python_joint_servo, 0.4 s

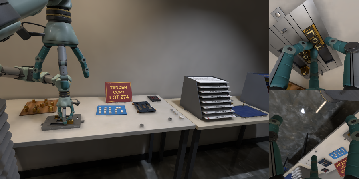R joints 120 35 -82 101 -114 140 108, 421 -166 411, 0 0 -100, 0 100 0, 142, tips 0 -82 147, 71 41 147, -71 41 147. L joints 60 59 -70 114 -136 105 -80, 422 292 40, -1 -8 -100, -17 -98 8, 23, tips 0 35 147, 10 -7 146, -9 -6 146. Torso joints 410. Base. Camera 415 -653 519, 42 86 -29, 90 -43 6
right.servo_j([2.091, 0.619, -1.432, 1.758, -1.988, 2.441, 1.889])
right.gripper.move(0.142)
right.move_thumb(0.000, -0.082, 0.147)
right.move_index(0.071, 0.041, 0.147)
right.move_middle(-0.071, 0.041, 0.147)
left.servo_j([1.044, 1.026, -1.230, 1.993, -2.380, 1.832, -1.402])
left.gripper.move(0.023)
left.move_thumb(0.000, 0.035, 0.147)
left.move_index(0.010, -0.007, 0.146)
left.move_middle(-0.009, -0.006, 0.146)
torso.move(0.410)
base.move(0.000, 0.000, 0.000)

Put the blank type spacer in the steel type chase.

right.servo_j([2.092, 0.619, -1.431, 1.759, -1.988, 2.441, 1.889])
left.servo_j([1.082, 1.079, -1.217, 2.033, -2.344, 1.867, -1.428])
left.gripper.move(0.022)
left.move_thumb(0.000, 0.034, 0.146)
left.move_middle(-0.010, -0.006, 0.146)
